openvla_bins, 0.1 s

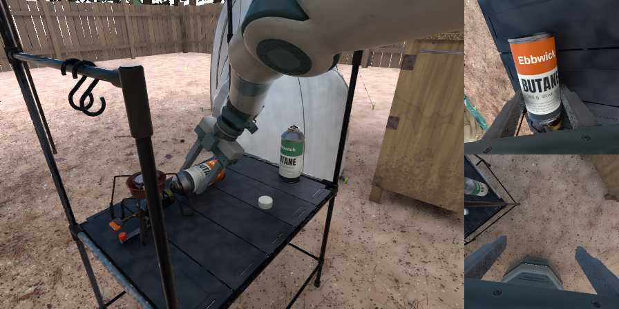R 501 -299 550, 2 90 44, 100 -4 5, 128. L -107 66 731, -53 71 47, 62 70 -35, 64. Camera 429, -2 -90 -44

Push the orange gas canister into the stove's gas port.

128 128 128 128 128 128 255 127 131 127 133 129 125 108
